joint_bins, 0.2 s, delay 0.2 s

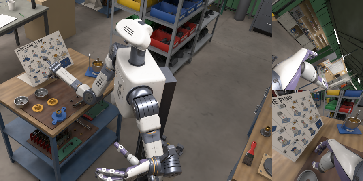R joints 23 0 50 89 -41 -70 93, 457 -620 120, 52 -23 -82, -62 -76 -18, 31, tips 15 24 124, 23 70 125, 6 69 125, -10 40 66, -22 39 60. L joints -9 29 88 133 98 -75 77, 291 477 592, 74 -65 16, -66 -75 3, 96, tips 15 12 123, 21 -106 124, 4 -106 125, -13 -107 122, -28 -104 102. Torso joints 902. Base. Camera 437 986 1324, -29 -72 -63, -95 29 11

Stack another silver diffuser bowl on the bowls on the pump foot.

127 130 125 118 134 138 124 82 128 128 128 128 128 128 128 128 128 128 128 128 128 128 128 128 128 128 127 128 128 128 255 128 128 128 128 128 128 128 128 128 128 128 128 128 128 128 128 128 128 128
